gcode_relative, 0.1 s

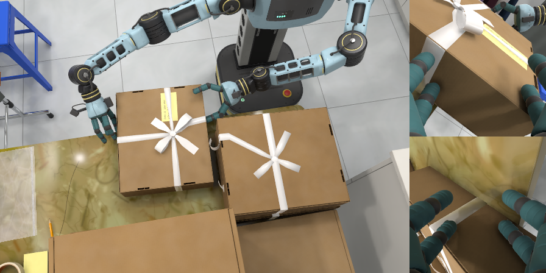R 434 -712 47, 72 21 -66, -68 4 -73, 47, tips 19 -32 131, 19 32 131, -19 31 132, -19 -32 132. L 392 -377 78, 23 -96 -18, -81 -29 51, 92, tips 19 57 131, 19 -51 133, -19 -51 133, -19 57 131. Camera 889 -461 1185, -33 6 -94, 16 99 1

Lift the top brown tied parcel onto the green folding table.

T1 G91 G1 X-3.5 Y-2.3 Z9.8 A0.0 B0.0 C0.0 S47.2
T2 G91 G1 X-1.7 Y8.4 Z3.1 A0.0 B0.0 C0.0 S91.1
T2 M100 (index) 0.0 -3.2 -0.8
T2 M100 (middle) 0.0 -2.7 -0.9
